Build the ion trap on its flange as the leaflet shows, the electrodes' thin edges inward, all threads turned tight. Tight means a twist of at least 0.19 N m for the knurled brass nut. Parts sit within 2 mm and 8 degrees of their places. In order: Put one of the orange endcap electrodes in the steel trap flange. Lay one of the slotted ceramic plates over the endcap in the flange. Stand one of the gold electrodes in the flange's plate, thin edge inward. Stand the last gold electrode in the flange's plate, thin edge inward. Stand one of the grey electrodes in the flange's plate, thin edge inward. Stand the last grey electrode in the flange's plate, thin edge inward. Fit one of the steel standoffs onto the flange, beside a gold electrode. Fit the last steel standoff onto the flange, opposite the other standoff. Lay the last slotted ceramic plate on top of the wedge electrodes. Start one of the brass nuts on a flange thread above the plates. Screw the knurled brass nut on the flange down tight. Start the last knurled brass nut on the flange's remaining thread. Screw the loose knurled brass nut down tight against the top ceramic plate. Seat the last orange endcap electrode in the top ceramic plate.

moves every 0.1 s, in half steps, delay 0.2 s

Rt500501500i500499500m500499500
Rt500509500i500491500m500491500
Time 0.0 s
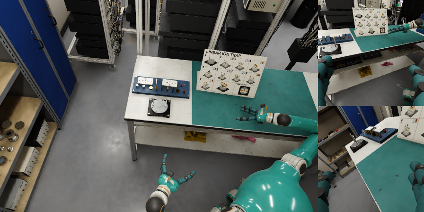C555 R640781433413533538549539578126t500425646i512574647m488574647e762785404 L535750336547534581587499450126t500575645i512426647m488426647e523797258

Rt500512500i500488500m500488500
R503500499t500511500i500489500m500489500
Rt500508499i500490499m500490499
R500500500t500507500i500489500m500489500
Rt500506500i500489500m500489500
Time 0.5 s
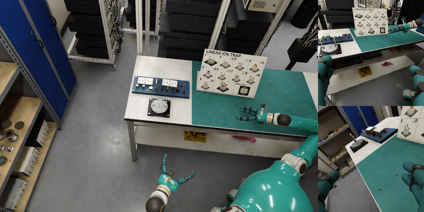C555 R640781432413533538549539578107t500437646i512561647m488561647e762785404 L535750336547534581587499450126t500575645i512426647m488426647e523797258

Rt500506500i500488500m500488500
Rt500507500i500489500m500489500
R500498500t500508500i500489500m500489500
R500492500t500508500i500488500m500488500e497504503 L500492500e499494502
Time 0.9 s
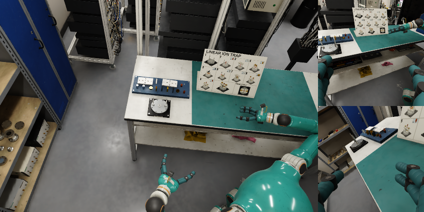C555 R640781432413533538549539578086t500445646i512548647m488548647e762785404 L535750336547534581587499450126t500575645i512426647m488426647e523797258

R501480498t500508500i500488500m500488500e495504507 L501480498e499486506
R501470498t500509500i500488500m500488500e494494508 L503470499e499474506
R500460500502500501500t500509500i500488500m500488500e492484508 L503460499e500464504
R500452500t500509500i500488500m500488500e492478509 L501450498502500501500e500454504
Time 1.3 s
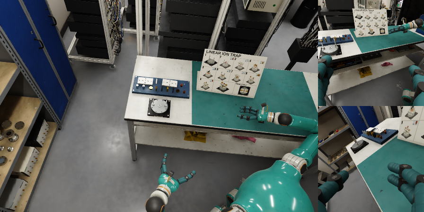C555 R640778432413532538549539578064t500454646i512535647m488535647e761785405 L535747336547534581587499450126t500575645i512426647m488426647e523795259

R500446500t500512500i500487500m500487500e492468508 L501448498e500450504
R500452500t500512500i500489500m500489500e496464505 L500452500e501454503
R501456498t500512500i500494500m500494500e497466503 L500456500e501456503
R501460498t500513500i500496500m500496500e498466499 L500460500e502460501
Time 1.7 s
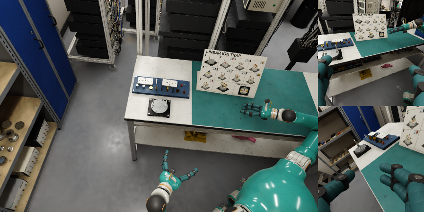C555 R640767432413532538549538579038t500466646i512521647m488521647e759780406 L536736336547533582587499450126t500575645i512426647m488426647e523786260

R500458500t500510500e501464498 L501460498e503460499
R500456500502500501500t500505498i500494498m500494498e500462500 L501458498e504458500
R501454498t500511495i500490496m500490496e501460498 L501456498e504456500
R501454498t500504500i500500499m500500499e502456496 L500456500501500503500e504456500
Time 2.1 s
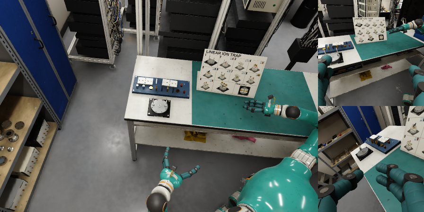C555 R640757432413532538549538579019t500480646i512516647m488516647e759772407 L536727336547533582587499450126t500575645i512426647m488426647e524776260

R500456500t500504500i500499500m500499500e502456496 L501456498e505454498
R500454500t500507498i500496499m500496499e502454496 L501454498e507452499
R501452498t500499501i500503501m500503501e503452493 L501452498e508452497
R501454498500500500500e506448492 L503452499e511450496
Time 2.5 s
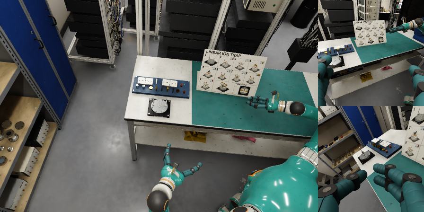C555 R640747432413531538549538579009t500485644i512512645m488512645e759763406 L536717335547534582587501450126t500575645i512426647m488426647e525766260

R500458500i500506502m500506502e507446490 L502458501e511454494
R500462500e507450490 L499464502e513456495
R500468500e505452489 L497468503e516460494
R497478501498500499500e505456489 L496478505498500499500e518464493
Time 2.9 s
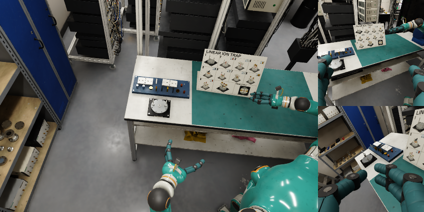C555 R640737432413531538548538579012t500485645i512514646m488514646e759751405 L536706335547533582587501450126t500575645i512426647m488426647e527755259

R496494505496500498500e500478496 L495494507496500498500e513478495
R496506505e495500502 L494506508497500497500e505494498
R498510504e496508505 Le499504502
R500498500500500500500e497500501
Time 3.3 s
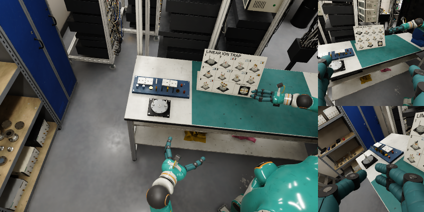C555 R640734432413532538549539578013t500484645i512515647m488515647e760743403 L536703336547534581587499450126t500575645i512426647m488426647e530747258

Re500498500
hold
E500528
R500496500
